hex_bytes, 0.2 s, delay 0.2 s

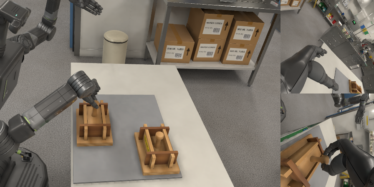R -75 785 989, 46 86 21, -41 -1 91, 23, tips 15 27 124, 24 65 125, 6 64 125, -10 43 56, -22 42 51. L -166 633 1578, 57 19 -80, -75 -28 -60, 96, tips 15 12 123, 21 -106 124, 4 -106 125, -13 -107 122, -28 -104 102. Base. Camera 1808, 8 58 81, 99 -14 0

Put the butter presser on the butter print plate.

835802860800800800EAD800800800800800800800800800800800800800800800800800800800800800000800800800800800800800800800800800800800800800800800800
